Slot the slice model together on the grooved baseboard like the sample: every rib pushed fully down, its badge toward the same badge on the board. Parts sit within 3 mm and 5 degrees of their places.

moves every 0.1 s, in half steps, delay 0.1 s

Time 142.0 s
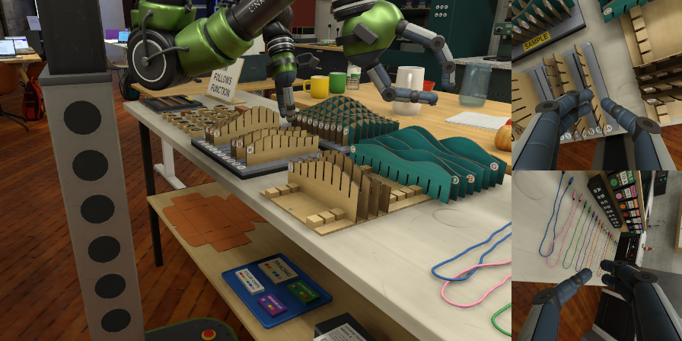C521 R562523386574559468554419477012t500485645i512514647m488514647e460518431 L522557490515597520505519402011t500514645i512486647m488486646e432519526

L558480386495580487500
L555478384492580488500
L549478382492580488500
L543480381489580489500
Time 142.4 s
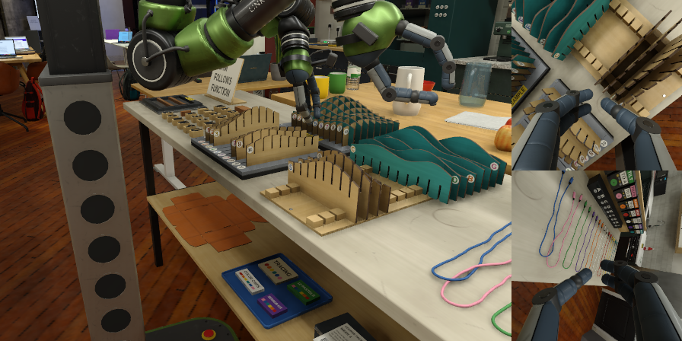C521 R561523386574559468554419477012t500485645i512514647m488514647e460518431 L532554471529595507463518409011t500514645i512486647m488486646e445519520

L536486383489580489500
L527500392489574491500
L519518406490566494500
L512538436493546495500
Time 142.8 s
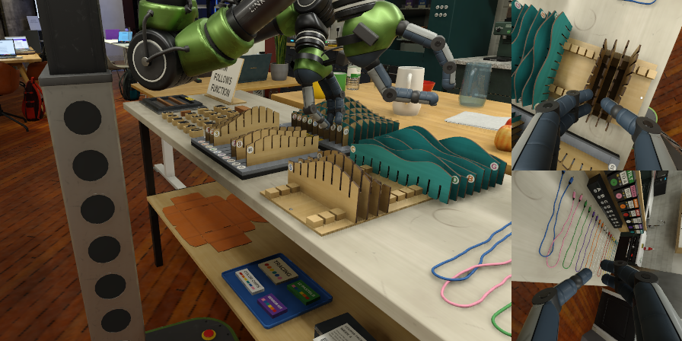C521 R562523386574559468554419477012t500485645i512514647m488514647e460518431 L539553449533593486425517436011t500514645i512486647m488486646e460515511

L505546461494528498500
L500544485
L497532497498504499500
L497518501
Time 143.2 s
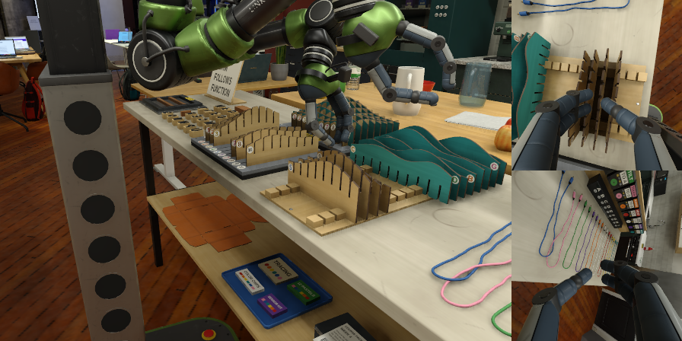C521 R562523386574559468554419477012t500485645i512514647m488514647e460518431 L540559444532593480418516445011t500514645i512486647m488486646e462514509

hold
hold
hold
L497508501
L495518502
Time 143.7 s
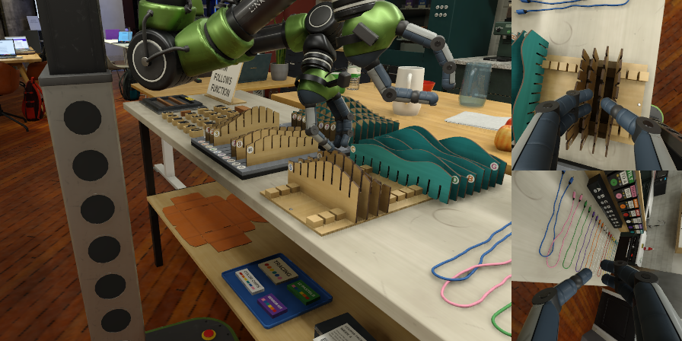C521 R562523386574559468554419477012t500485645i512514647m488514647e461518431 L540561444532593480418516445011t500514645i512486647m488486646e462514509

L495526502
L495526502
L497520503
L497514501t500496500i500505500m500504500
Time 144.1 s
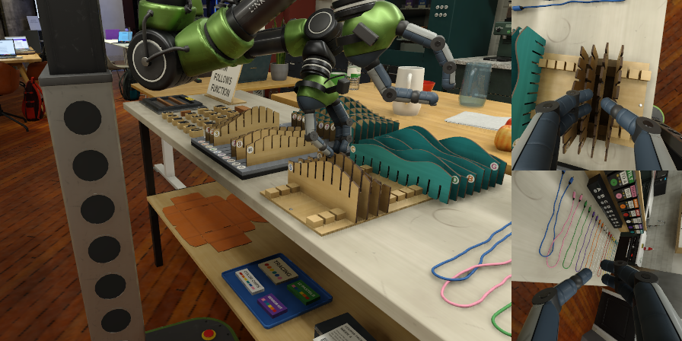C521 R562523386574559468554419477012t500485645i512514647m488514647e460518431 L540565444532593480418516445011t500514645i512486647m488486646e462514509

Li500506500m500505500
Lt500495500
Lt500495500i500506499m500505500
Lt500495500i500505499m500505500
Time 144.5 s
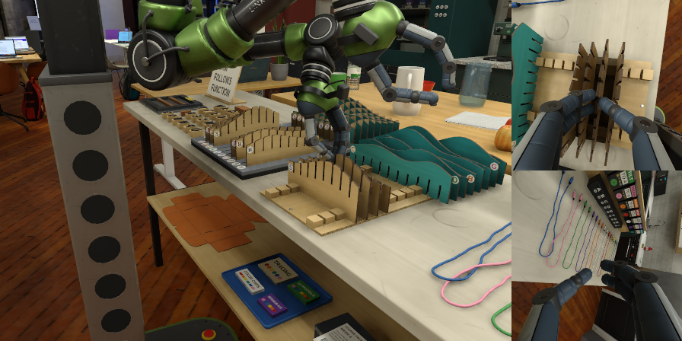C521 R562523386574559468554419477012t500485645i512514647m488514647e461518431 L540567444532593480418516445004t500511645i512491647m488490647e462514509

Lt500501500i500501499m500505500
Lt500494497i500506498m500504498
Lt500483491i500513494m500511494
Lt500474485i500520490m500518490
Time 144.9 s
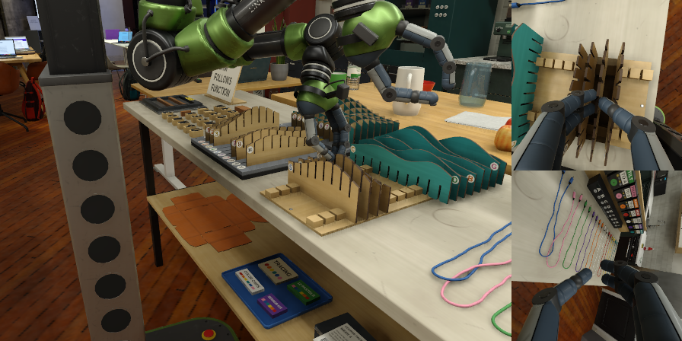C521 R562523386574559468554419477012t500485645i512514647m488514647e460518431 L540567444532593480418516445001t500510646i512492647m488492647e462514509

Lt500473483i500521488m500520489
L497496501t500474484i500522488
L497488501t500475485
L497476501
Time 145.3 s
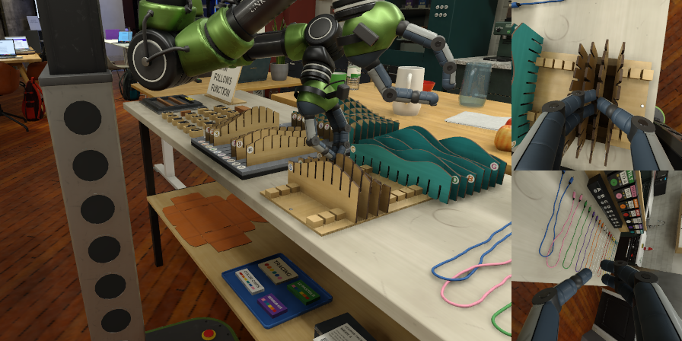C521 R562523386574559468554419477012t500485645i512514647m488514647e460518431 L540567444532593480418516445000t500507644i512493646m488493646e462514509

L497456501
L497438501
L497412501
L496392505500498500500
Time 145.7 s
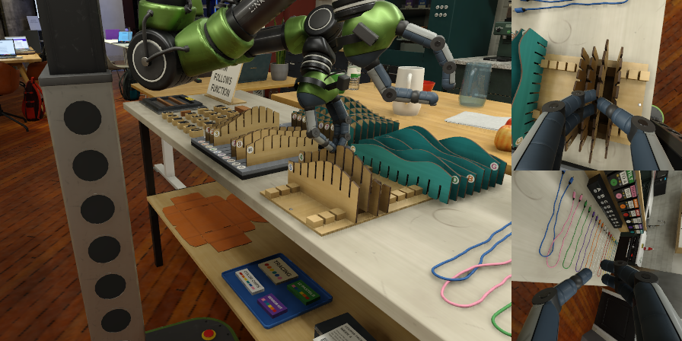C521 R562523386575559468554419477012t500485645i512514647m488514647e460518431 L540561444532593480418516445000t500507644i512493646m488493646e462514509

L489378526500486500500
L479378556500468500500
L464404598502446501500
L451440629502430501500
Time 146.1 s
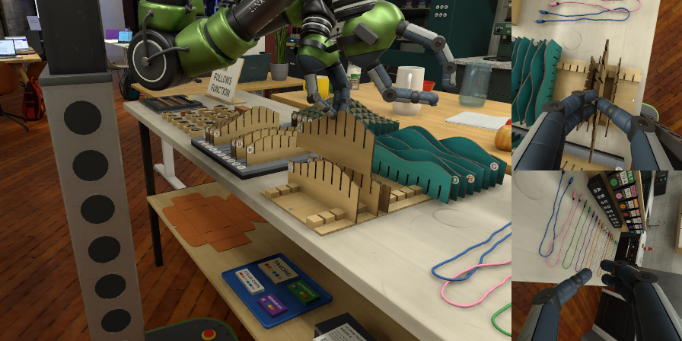C521 R562523386574559468554419477012t500485645i512514647m488514647e460518431 L539543447533592482422516440000t500507644i512493646m488493646e462514509

L442474651502420501500
L437492658501418503500
L436502660501418503500
L433504656501420503500
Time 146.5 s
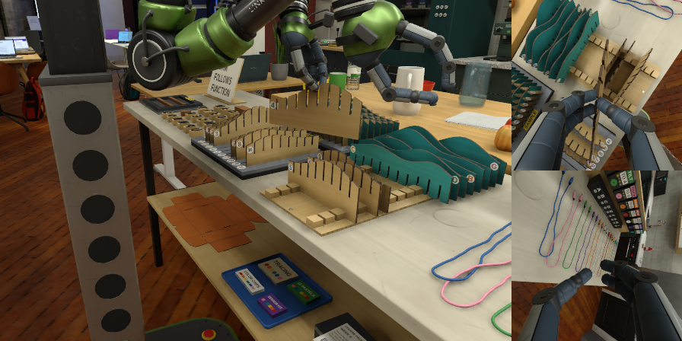C521 R561523386575559468554419477012t500485645i512514647m488514647e460518431 L531535470537593497453516413000t500507644i512493646m488493646e448518519

L431506656502422501500
L427506654502424501500
L425508655502426501500
L421510654502428501500
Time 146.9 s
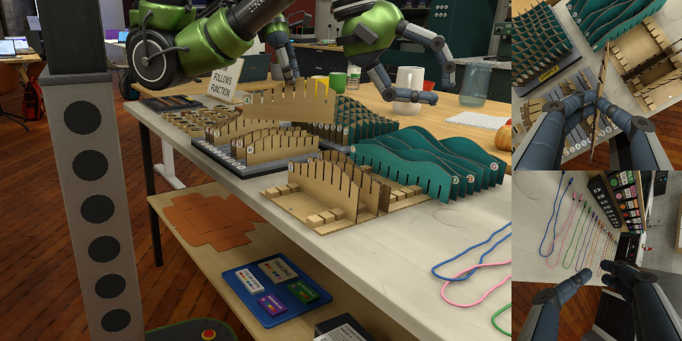C521 R562523386575559468554419477012t500485645i512514647m488514647e461518431 L518536499532593515500516401000t500507644i512493646m488493646e422519528

L419516653502430501500
L418526646501432503500
L424546631501440503500
L434566607502450501500
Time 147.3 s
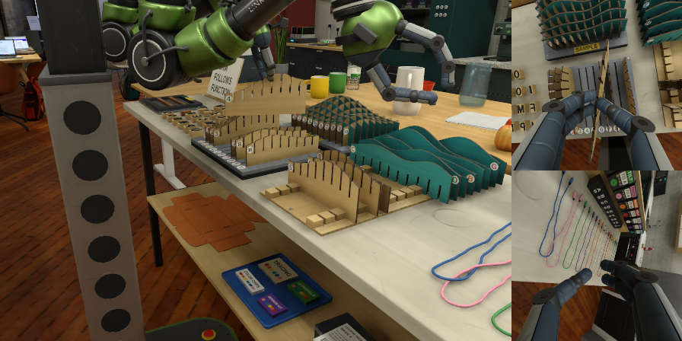C521 R561523386575559468554419477012t500485645i512514647m488514647e461518431 L507538522525594524534515407000t500507644i512493646m488493646e407515526

L456582570502468501500t500476486m500521489
L476588538502482501500
L492580514
L498564506
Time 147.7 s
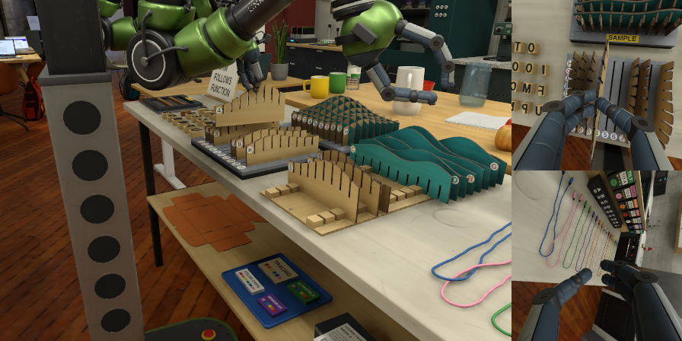C521 R561523386575559468554419477012t500485645i512514647m488514647e461518431 L498550536518594529554516417000t500507644i512493646m488493646e396511518

L499546502
L500530500
L498516499
hold
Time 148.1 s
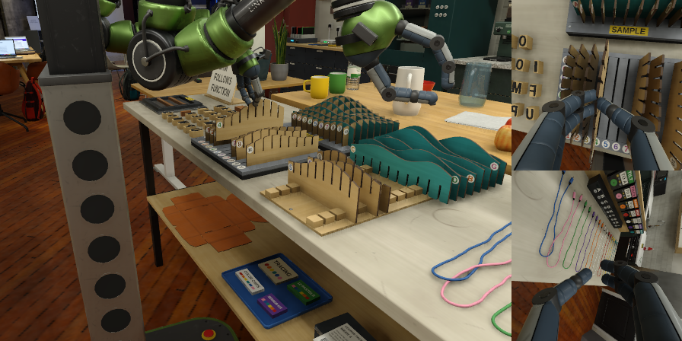C521 R561523386575559468554419477012t500485645i512514647m488514647e461518431 L498560536517594530555516418000t500507644i512493646m488493646e395510517

hold
hold
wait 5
L501504498
L503510499
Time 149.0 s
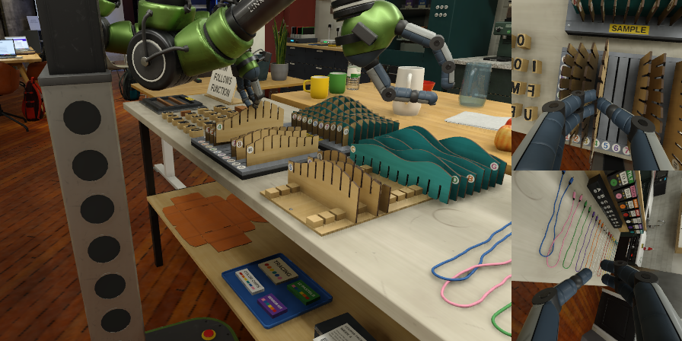C521 R561523386575559468554419477012t500485645i512514647m488514647e461518431 L498560536517594530555516418000t500507644i512493646m488493646e395510517

L503516499
L502518501
L504514502
L507512503
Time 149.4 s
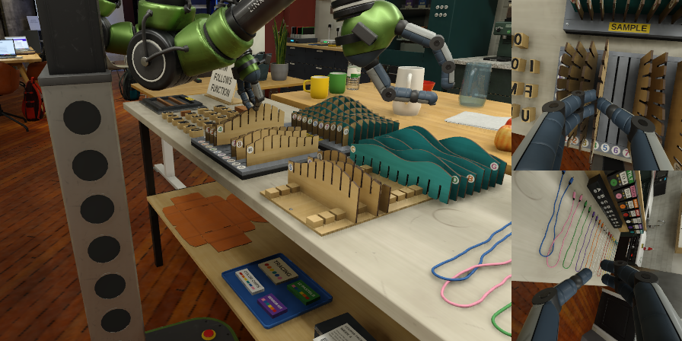C521 R561523386575559468554419477012t500485645i512514647m488514647e461518431 L499562536517594530555516418000t500507644i512493646m488493646e395510517

L504510502503500497500
L496508498504500495500
L491506496505500493500
L491506496
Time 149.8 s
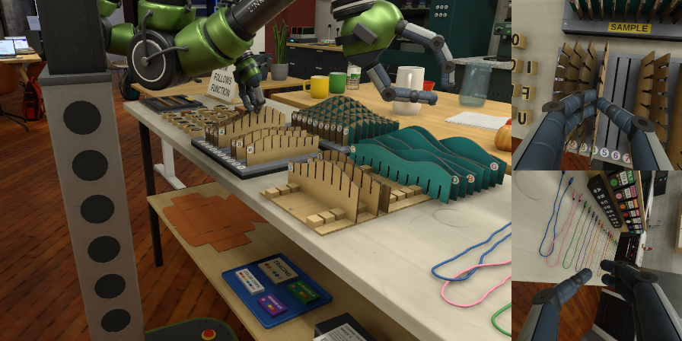C521 R561523386575559468554419477012t500485645i512514647m488514647e461518431 L499564536518593531555517418000t500507644i512493646m488493646e394510518

hold
L496502498t500477487i500522488m500521488
hold
hold
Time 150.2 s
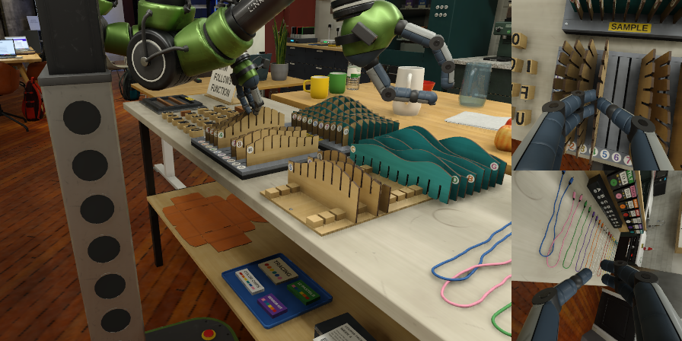C521 R561523386575559468554419477012t500485645i512514647m488514647e461518431 L498565536520593532555516418000t500507644i512493646m488493646e392509518

Lt500488494i500512495m500511495
Lt500499500i500501500m500500501
Lt500501500i500499500m500498500
Lt500502500i500497500m500497500
Lt500503499i500497499m500497499
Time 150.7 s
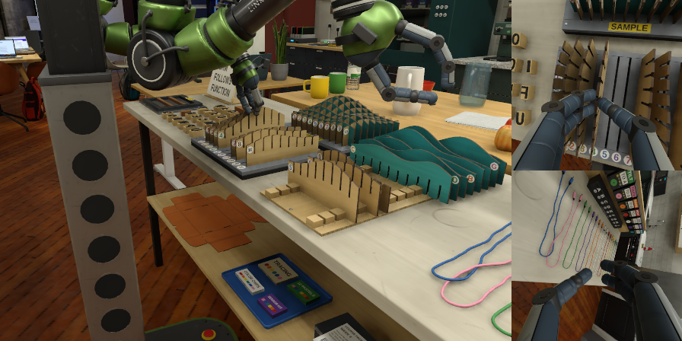C521 R561523386575559468554419477012t500485645i512514647m488514647e461518431 L498565536520593532555516418002t500510645i512491647m488491647e392509518

Lt500503499i500497499m500497499
hold
Lt500502500i500497500m500498500
L500494500t500502501m500498501
L498484499
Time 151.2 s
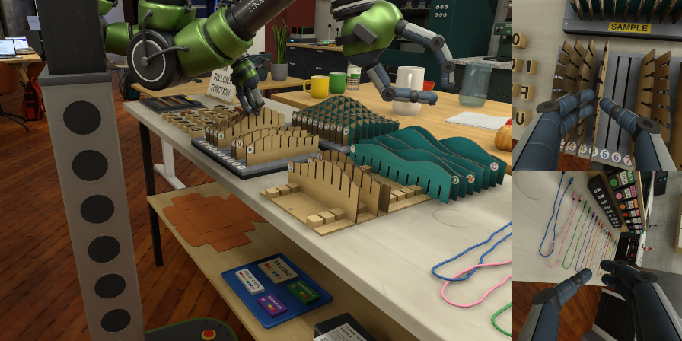C521 R561523386575559468554419477012t500485645i512514647m488514647e461518431 L498565536520593532555516418008t500513644i512488646m488488646e392509518

L502466494500502500500
L508444486500506500500
L526436463499518502500t500501500
L550444432499536502500
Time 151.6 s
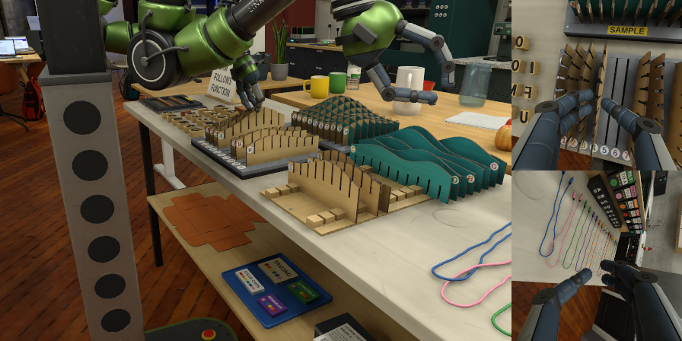C521 R561523386575559468554419477012t500485645i512514647m488514647e461518431 L499560535520593532554516418011t500514645i512486646m488486647e393509519

L569464401498552504500
L583482378498564504500
L587494367498570506500
L588498361498576506500
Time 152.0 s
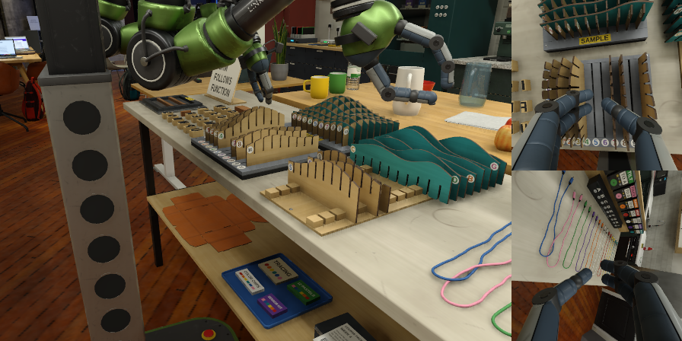C521 R561523386575559468554419477012t500485645i512514647m488514647e460518431 L508553522526593526532517407012t500515645i512486646m488486647e404514526

L585500358498578506500
L582500359498582504500
L579502362500584504500
L577502367500586504500
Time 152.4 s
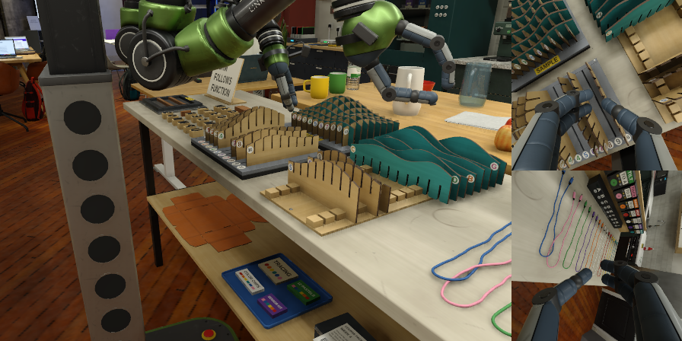C521 R561523386574559468554419477012t500485645i512514647m488514647e461518431 L525553496532594512484517403012t500515645i512486646m488486647e431519526

L573502372500586506500
L571504380500584506500
L567514391502580505500
L561530406503574503500
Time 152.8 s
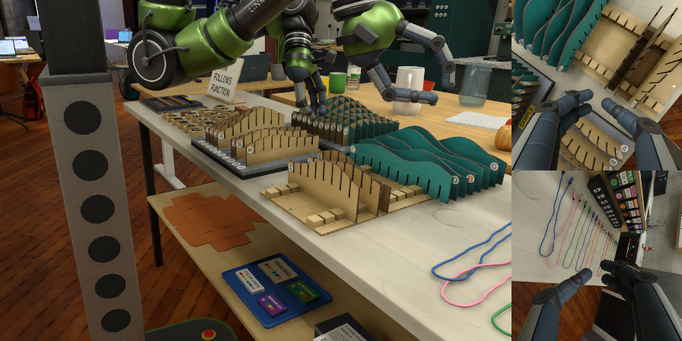C521 R562523386574559468554419477012t500485645i512514647m488514647e460518431 L536554477532595498445517418012t500515645i512486646m488486647e449518520

L547546429501560503500
L529554456500540500500
L513552479500520500500
L502540494
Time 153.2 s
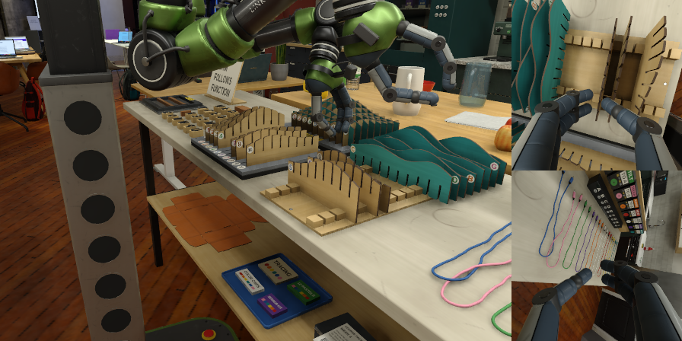C521 R562523386574559468554419477012t500485645i512514647m488514647e460518431 L545560463527595489419517444012t500515645i512486646m488486647e464514513

L497526501
hold
hold
hold
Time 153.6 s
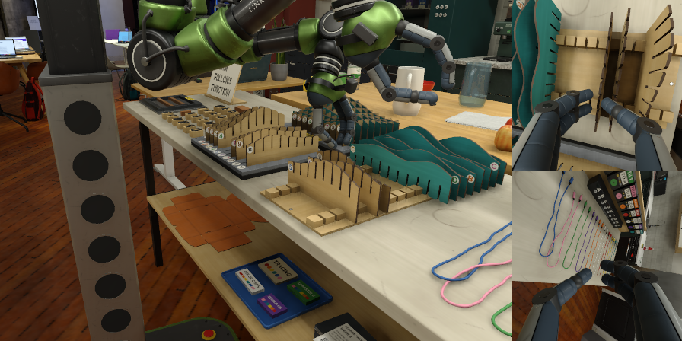C521 R561523386575559468554419477012t500485645i512514647m488514647e460518431 L545566462527595488417517447012t500515645i512486646m488486647e465513512

hold
hold
hold
hold
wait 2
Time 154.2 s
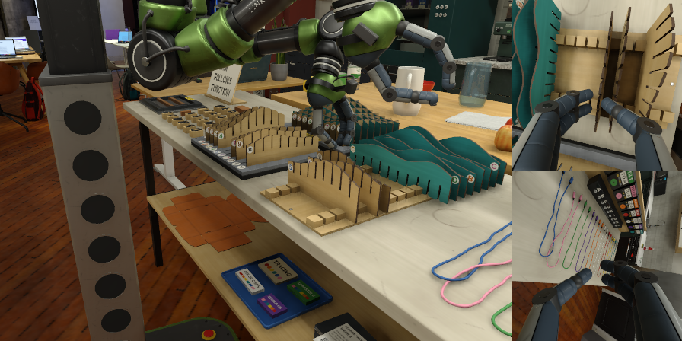C521 R562523386575559468554419477012t500485645i512514647m488514647e460518431 L545566462527595488417517446012t500515645i512486646m488486647e465513512

hold
L495508502
L495518502500502500500
L495526502
L496526500
L497520501
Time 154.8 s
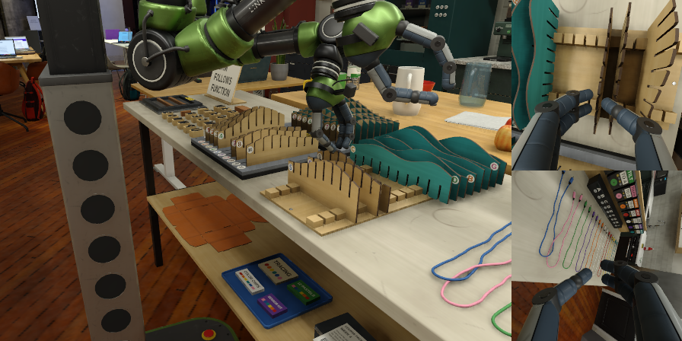C521 R562523386574559468554419477012t500485645i512514647m488514647e460518431 L545568462527595488417517447012t500515645i512486646m488486647e465513512

L497514501t500497500i500504500m500504500
Lt500496500m500505500
Li500504500m500505500
Lt500496500i500505500m500505500
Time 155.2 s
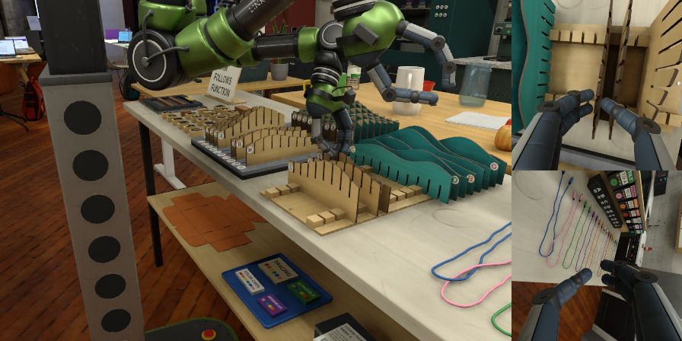C521 R562523386574559468554419477012t500485645i512514647m488514647e460518431 L545571462527595488417517447007t500513645i512489646m488489647e465513512

Lt500496500m500505500
Lt500496500i500505500m500505500
Lt500496498i500503498m500504498
Lt500486492i500511494m500512493
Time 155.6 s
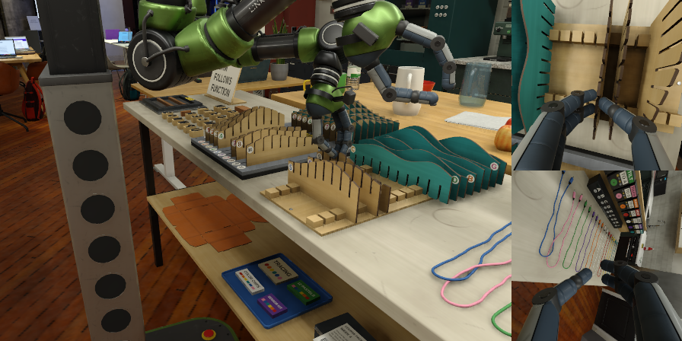C521 R562523386575559468554419477012t500485645i512514647m488514647e460518431 L545571463527595488417517447001t500510646i512492647m488492648e465513512

Lt500477486i500518490m500519489
Lt500475484i500520489m500521488
Lt500476486
L497488501
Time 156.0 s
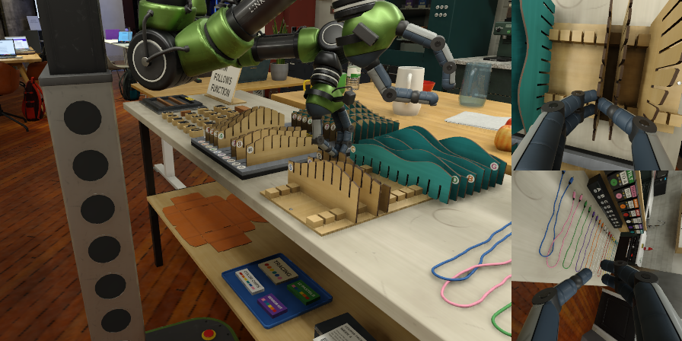C521 R562523386574559468554419477012t500485645i512514647m488514647e460518431 L545572463527595488417517447000t500508644i512493646m488494646e465513512

L497476501t500477487
L497458501
L497442501498498499500
L496420500498496499500
